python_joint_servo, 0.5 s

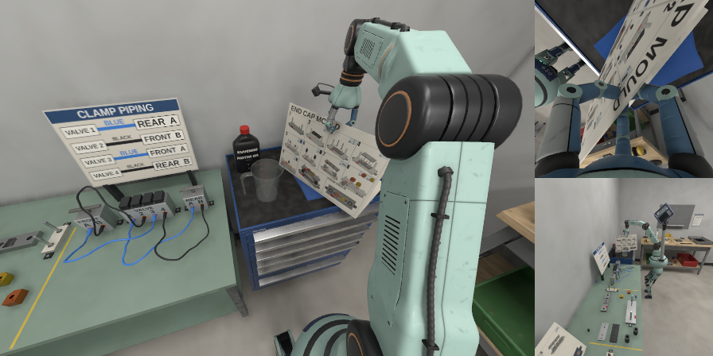R joints 20 26 58 3 91 45, 526 -179 354, 0 2 -100, 42 -91 -2, 0, tips 0 -14 132, 5 1 133, -5 1 134. Torso joints 298. Base. Head -15 45. Camera 50 189 673, 68 -18 -71, -26 -97 0
arm.servo_j([0.352, 0.447, 1.013, 0.059, 1.583, 0.787])
arm.gripper.move(0.000)
arm.move_thumb(0.000, -0.014, 0.132)
arm.move_index(0.005, 0.001, 0.133)
arm.move_middle(-0.005, 0.001, 0.134)
torso.move(0.298)
base.move(0.000, 0.000, 0.000)
head.move(-0.260, 0.785)

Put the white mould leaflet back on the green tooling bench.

arm.servo_j([0.363, 0.448, 0.868, 0.019, 1.692, 0.784])
arm.gripper.move(0.005)
arm.move_thumb(0.000, -0.003, 0.125)
arm.move_index(-0.013, -0.007, 0.118)
arm.move_middle(0.013, -0.008, 0.118)
